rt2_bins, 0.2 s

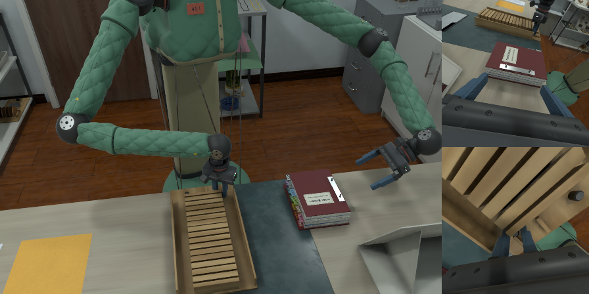R 639 -156 23, 0 0 -100, -70 -72 0, 23. L 856 283 127, -23 -81 -54, -96 27 0, 110. Base. Camera 1575 -504 1012, -74 28 -62, 38 92 -3

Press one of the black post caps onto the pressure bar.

0 128 128 127 128 128 128 255 128 128 128 128 128 128 0 128 128 128
